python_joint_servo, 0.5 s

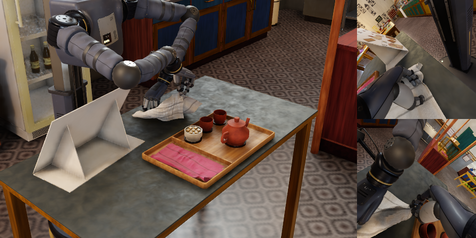R joints 75 19 -95 110 55 -52 30, 405 100 936, 0 0 -100, 35 94 0, 0, tips 16 41 123, 26 50 126, 6 53 123, -10 43 56, -22 42 51. L joints 73 48 -123 123 81 -30 -45, 256 102 815, 0 0 -100, 39 92 0, 31, tips 15 -24 125, 24 -69 125, 7 -70 126, -10 -40 66, -21 -39 60. Torso joints 746. Base. Camera 1073 -1495 1710, -35 81 -46, 92 40 0
right.servo_j([1.307, 0.330, -1.664, 1.925, 0.965, -0.910, 0.520])
right.gripper.move(0.000)
right.move_thumb(0.016, 0.041, 0.123)
right.move_index(0.026, 0.050, 0.126)
right.move_middle(0.006, 0.053, 0.123)
right.move_ring(-0.010, 0.043, 0.056)
right.move_little(-0.022, 0.042, 0.051)
left.servo_j([1.276, 0.841, -2.142, 2.155, 1.411, -0.524, -0.791])
left.gripper.move(0.031)
left.move_thumb(0.015, -0.024, 0.125)
left.move_index(0.024, -0.069, 0.125)
left.move_middle(0.007, -0.070, 0.126)
left.move_ring(-0.010, -0.040, 0.066)
left.move_little(-0.021, -0.039, 0.060)
torso.move(0.746)
base.move(0.000, 0.000, 0.000)

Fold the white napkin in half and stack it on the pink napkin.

right.servo_j([1.308, 0.328, -1.664, 1.921, 0.968, -0.910, 0.519])
right.move_thumb(0.017, 0.055, 0.118)
right.move_index(0.020, 0.039, 0.122)
right.move_middle(0.006, 0.049, 0.122)
right.move_ring(-0.011, 0.042, 0.056)
right.move_little(-0.021, 0.041, 0.051)
left.servo_j([1.289, 0.936, -2.157, 2.146, 1.499, -0.524, -0.931])
left.gripper.move(0.033)
left.move_thumb(0.015, -0.023, 0.125)
left.move_index(0.024, -0.072, 0.126)
left.move_middle(0.007, -0.070, 0.125)
